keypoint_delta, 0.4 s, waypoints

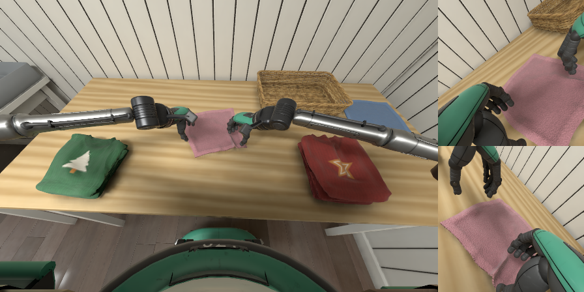R 68 442 354, -13 99 -1, -54 -6 84, 54, tips 15 12 125, 21 81 126, 4 81 126, -13 82 122, -28 85 109. L -115 420 366, 12 99 4, -17 6 -98, 58, tips 15 -10 124, 21 -83 125, 4 -83 125, -13 -84 121, -27 -86 109. Base. Head 0 49. Camera 500, 0 82 57, 100 0 0

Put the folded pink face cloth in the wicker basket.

R517473526484498491509499513t500498500i500502500m500502500r500501500l500502500 L498487524504500503498502494t500500500i500499500m500499500r500500500l500499500 B500500500 E500500
